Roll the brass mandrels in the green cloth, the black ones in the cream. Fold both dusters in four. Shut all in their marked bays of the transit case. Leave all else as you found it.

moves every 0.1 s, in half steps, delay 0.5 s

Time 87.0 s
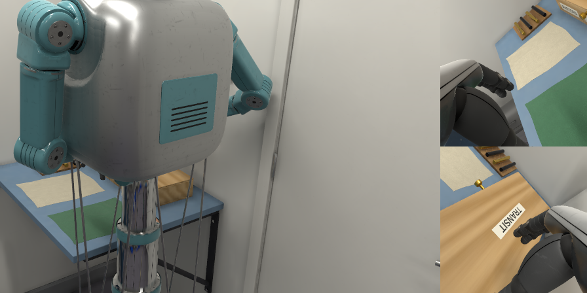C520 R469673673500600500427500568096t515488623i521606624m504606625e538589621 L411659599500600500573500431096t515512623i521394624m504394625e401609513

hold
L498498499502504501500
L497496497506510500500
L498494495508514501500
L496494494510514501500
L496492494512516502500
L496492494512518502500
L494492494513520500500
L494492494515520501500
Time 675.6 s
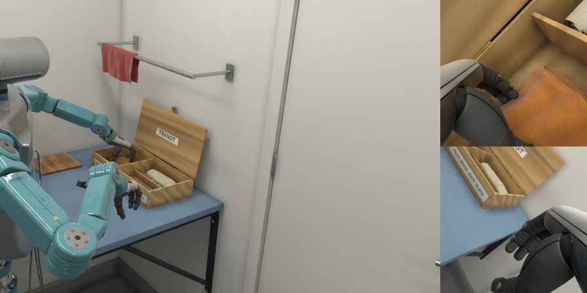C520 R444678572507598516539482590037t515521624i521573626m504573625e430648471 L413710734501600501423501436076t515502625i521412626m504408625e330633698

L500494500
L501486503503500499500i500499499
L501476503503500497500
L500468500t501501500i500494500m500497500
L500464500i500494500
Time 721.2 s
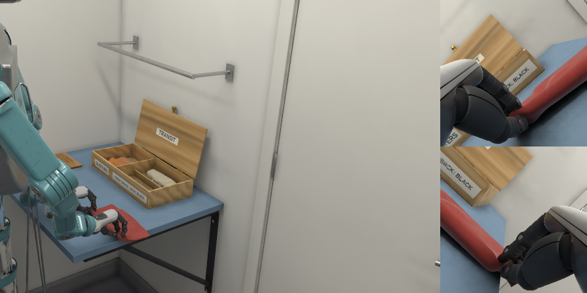C520 R434710590540583539559444558000t512540623i524549625m504552626e409628511 L404710625544583534435556448000t515460623i520447625m504449624e343635644

R499496497t501492501i499507500m500505501 L499496497t500507501i500494501m500495501
R494496494t500497500m500501500 L494496494
R487498489499500502500i500499500m500499500 L487498489499500502500
R482498485499500504500t500501500 L484498486499500504500t500499500i500501500
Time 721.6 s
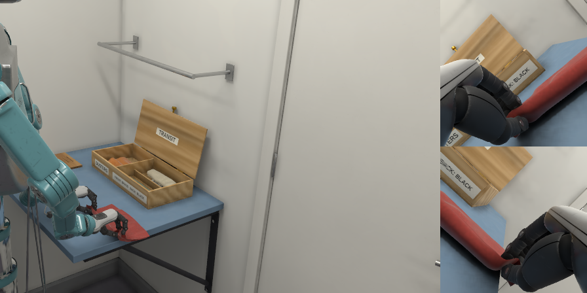C520 R434709590540583539559444558004t514538623i521555625m504559625e409628511 L403709625544583535435556448004t515462623i521444625m504442625e343635644

R482498485497500503500 L482496485497500503500
R486496486494500504500 L486496486496500505500
R488494492494500506500 L491494490495500507500
R494492494494500506500 L494492494495500507500
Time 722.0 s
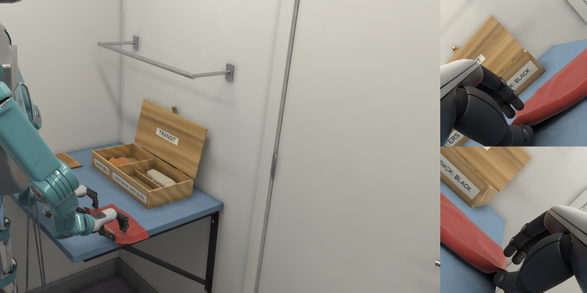C520 R433708589540583539559444558022t515528624i521566626m504566625e409628510 L402709624543583534435555448022t515472625i521435626m504435626e343635644

R495490496494500506500 L496490494494500506500
R497488497493500508500 L495488496493500508500e504492518
R497488497493500508500 L497488497493500508500e506492519
R498488499494500506500 L500488500495500507500
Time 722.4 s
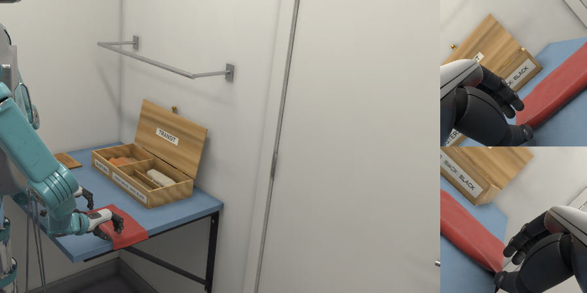C520 R430708585537586536561448560021t515529624i521565625m504565625e410627506 L399708620540586532433552447021t515471625i521435626m504435626e341636645

R500488500495500507500 L500490500495500507500
R500492500496500505500 L500492500496500505500
L500496500
hold
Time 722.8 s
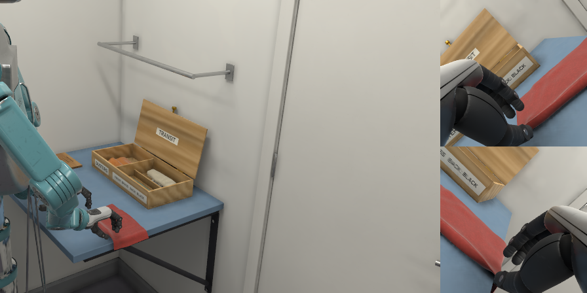C520 R428706584532589532564455562021t515529624i521565625m504565625e413625503 L398706619536589528430545445021t515471625i521435626m504435626e341634648

hold
R510496501497500503500t500496500i500504500m500504500 L508498501499504504500t500503500i500497500m500497500
R520492503494498506500t500490500i500510500m500510500 L516496502497510508500t500509500i500491500m500492500
R527488503493498508500t500485500i500515500m500515500 L525494502497514508500t500514500i500486500m500486500
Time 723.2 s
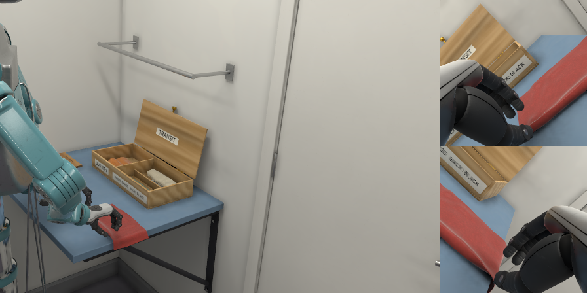C520 R428704584529591528565459564021t515529624i521565625m504565625e415623501 L397704619532591525428541443021t515471625i521435626m504435626e341633651

R527486501492500510500t500482500i500517500m500518500 L525494500497516509500t500518500i500483500m500483500
R530486500490500511500t500483500i500516500m500516500 L527492501496518511500t500518500i500483500m500483500
R534486501488498511500m500511500 L529492502496518511500
R535486502487498512500 L533490503498520512500
R538488501487500512500e533462516 L535490502497522514500e528474529
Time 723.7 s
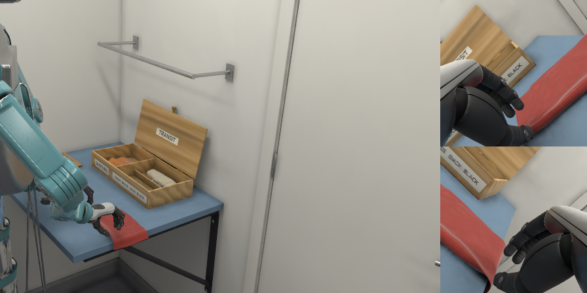C520 R430703584527593526566462565028t515526624i521568625m504568625e417621501 L399703619530592524425538445026t515474625i521432626m504432626e342632653

R538490501487500512500 L535490502495522515500e531472528
R536494500486498514500 L535492502495522515500e527472524
R535496497486496514500 L535492502495522515500e526472522
R537498496485496512500 L535490502495522515500e529472521
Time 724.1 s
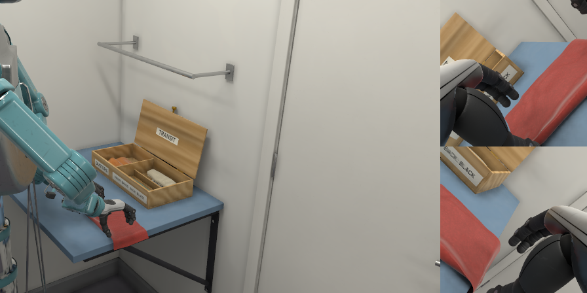C520 R436700584520596520568472568066t515506625i521588625m504588625e423616502 L405702619526595518416531455066t515494625i521412626m504413626e345629658

R537498498485494512500 L537490503495522513500
R535500497487492512500 L537490503497522514500
R534500495488492511500 L535490502497522514500
R532500494488494511500 L534492501495520513500
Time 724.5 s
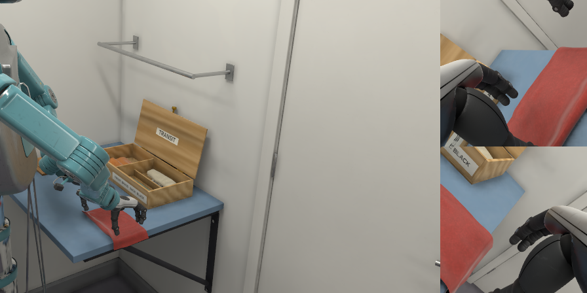C520 R444698584510599510569486571071t515504624i521589625m504590625e429608505 L412700619518598512407520469070t515496625i521411626m504411626e351623664

R527502495488494511500e509470539 L532492501495520513500
R527502495488494511500e505474540 L531492502495518513500
R525502494488494511500e501474545 L529492502496518511500
R525500496490494509500e499474546 L527492501496516511500
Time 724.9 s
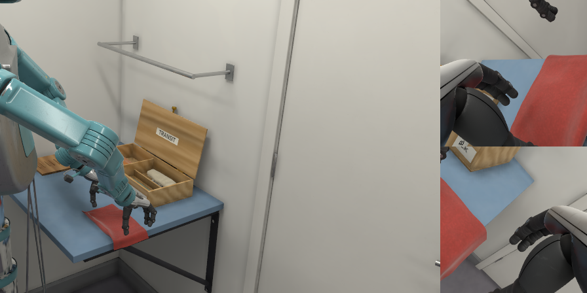C520 R451698583500600500567500575071t515504624i521589625m504590625e434600511 L420698620508599507402509484070t515496625i521411626m504411626e358617668

R521502495491496507500e496482541 L523494500497514509500
R518500498494496506500e494490534 L520494498497512508500
R511498500e497494520 L513496500
Re500500506 L506498502499502502500
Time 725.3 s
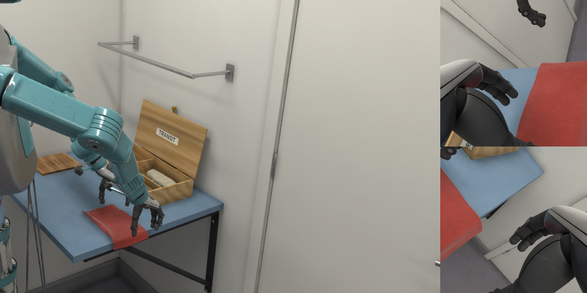C520 R457699581493599491562512577071t515504624i521589625m504590625e436594519 L426697620499600503400499499070t515496625i521411626m504411626e364611669

L500500500
R500500500
hold
hold
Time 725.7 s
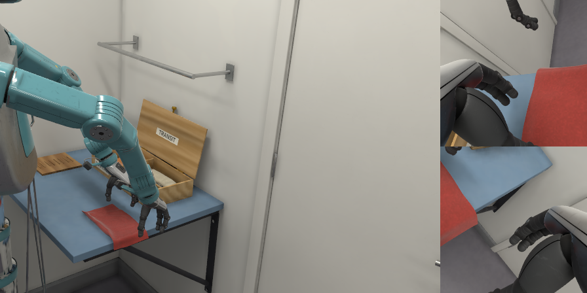C520 R462699580488598484558520579071t515504624i521589625m504590625e435590528 L431695620492600501401492510070t515496625i521411626m504411626e370606669

hold
R500500500498500499500
Re504498499 Le503500503
hold
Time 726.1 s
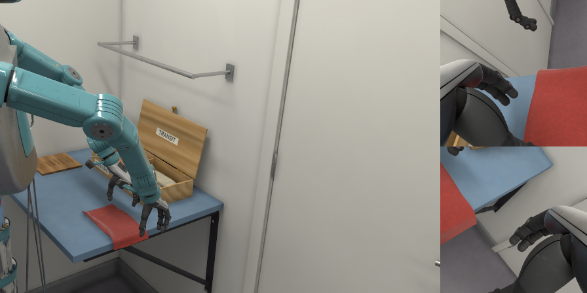C520 R462699580487598484558520579071t515504624i521589625m504590625e435590529 L432695620491600501401491511070t515496625i521411626m504411626e371605669

Re510498495 L500498500e501506509
Re513498494 Le500510511
R498500499e514500490 Le500512513
Re515498488 Le502512513
Re515502488 Le502514513
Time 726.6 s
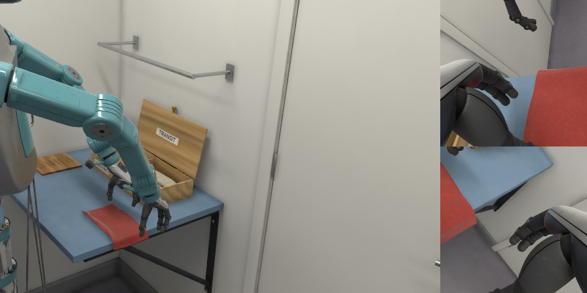C520 R462699580488598483558521579071t515504624i521589625m504590625e435590529 L432695620491600501401491511070t515496625i521411626m504411626e371605669

R500498500e515502486 L500498500e502516513
Re515502486 Le503516516
Re515504486 Le505520517
Re515504486 Le503522516
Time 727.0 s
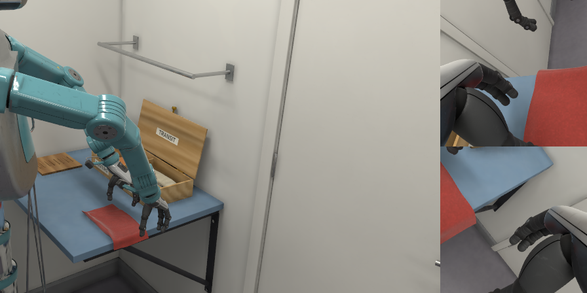C520 R463699580488598483558521579071t515504624i521589625m504590625e438590528 L432695620491600501401491511070t515496625i521411626m504411626e372607671

Re515504486 Le503522516
Re513506488 Le505522515
Re513506488 Le505522515
Re512506489 Le505522515
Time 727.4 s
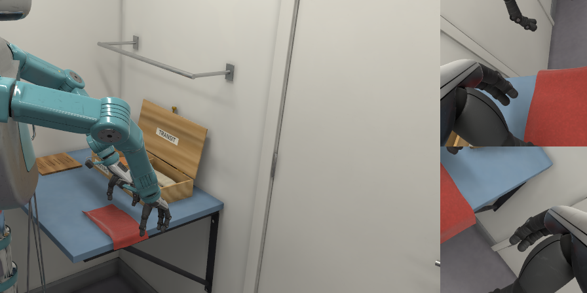C520 R463698580488598483558521579071t515504624i521589625m504590625e441591525 L432695620492600501401492511070t515496625i521411626m504411626e372611674

Re510506489 Le505524515
Re510506489 Le505524515
Re510506491 Le506524513
Re510506491 Le506524513
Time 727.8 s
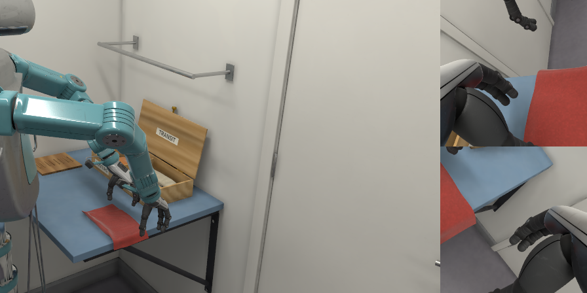C520 R463698580488598483558521579071t515504624i521589625m504590625e444592522 L432695620491600501401491511070t515496625i521411626m504411626e373616678

Re508506490 Le507524511
Re507508492 Le507522511
Re506506494 Le507522509
R500502500e505506493 L500502500e507520509
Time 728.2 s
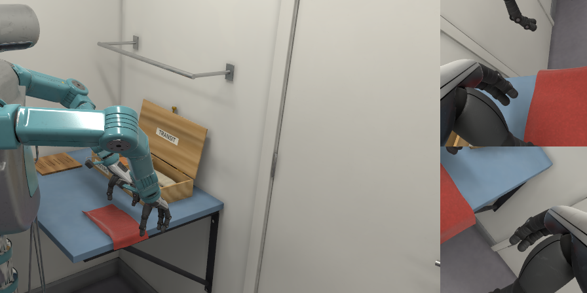C520 R463698580488598483558521579071t515504624i521589625m504590625e447594519 L432695620492600501401492511070t515496625i521411626m504411626e374621681

Re505506493 Le508518507
Re504506495 Le506516506
Re503504497 Le504514506
Re501504496 Le505510504
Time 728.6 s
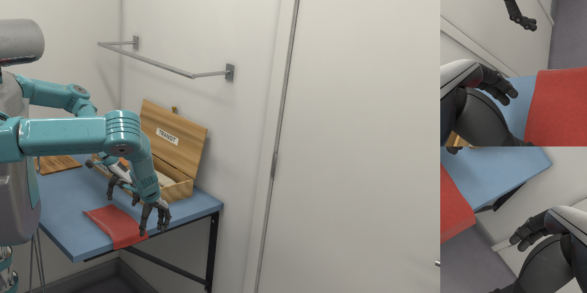C520 R463698580488598483558521579071t515504624i521589625m504590625e448595517 L432695620492600501401491511070t515496625i521411626m504411626e375626684

R500502500 L500502500
Re501504498 Le502506501
R500502500
hold
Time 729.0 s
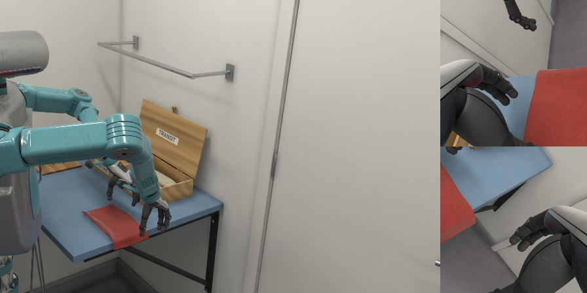C520 R463698580488598483558521579071t515504624i521589625m504590625e449597516 L432695620492600501401491511070t515496625i521411626m504411626e376630686

hold
hold
hold
Re506522477
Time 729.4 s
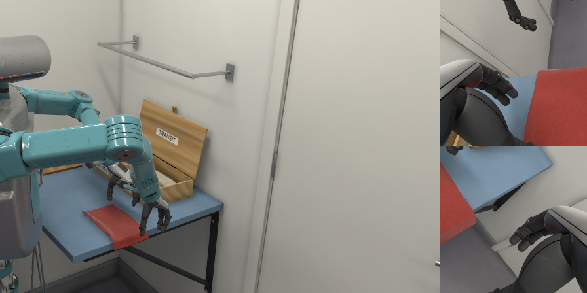C520 R463698580488598483558521579071t515504624i521589625m504590625e450597515 L432695620491600501401491511070t515496625i521411626m504411626e377632686

Re511546457
Re510560453
Re506568451
Re502570458
Re498570463
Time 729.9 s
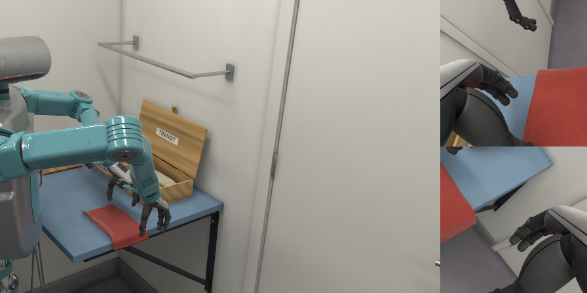C520 R463699580488598483558521579071t515504624i521589625m504590625e450598515 L432695620491600501401491511070t515496625i521411626m504411626e377632686

Re494572468
Re492568476
Re488566481
Re484570484
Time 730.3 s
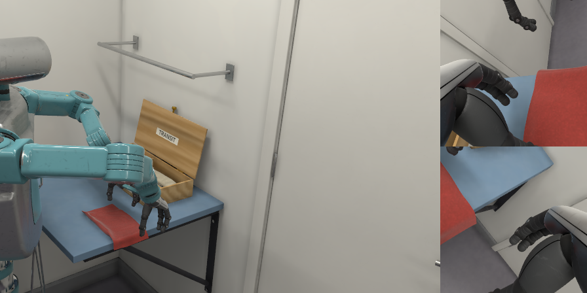C520 R462699580487598483558521579071t515504624i521589625m504590625e452610506 L432695620491600501401491511070t515496625i521411626m504411626e377632686

Re481570487
Re479568493
Re475566498
Re471568503
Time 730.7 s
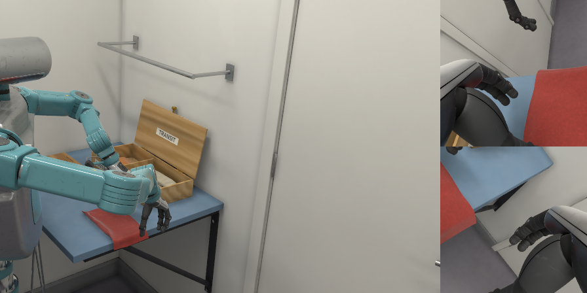C520 R463699580487598483558521579071t515504624i521589625m504590625e451625499 L432695620491600501401491511070t515496625i521411626m504411626e377632686

Re470566508
Re474550508
hold
hold
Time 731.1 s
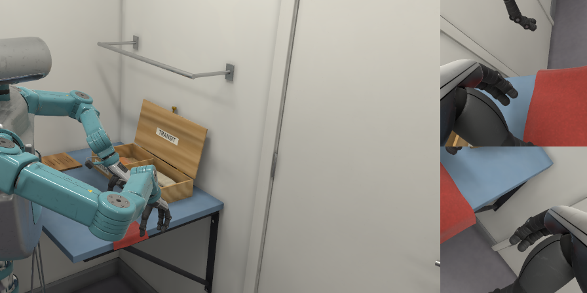C520 R463699580487598483558521579071t515504624i521589625m504590625e447640497 L432695620491600501401491511070t515496625i521411626m504411626e377632686

hold
R496500499503496499500 L505500498501504503500
R495500496507490498500 L508500494502506505500
R496502494507488498500 L509500493502508505500
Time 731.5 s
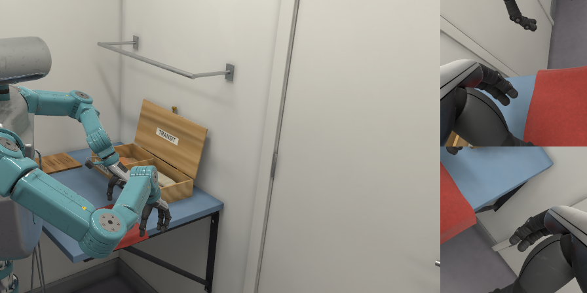C520 R463699580487598483558521579071t515504624i521589625m504590625e441653498 L432695620491600501401491511070t515496625i521411626m504411626e377632686

R496502494507486498500 L510500491502508505500
R496502494510484497500 L512500491502508505500
R494502494510484497500 L512500491502508507500
R492504493509484499500 L512500489502510507500
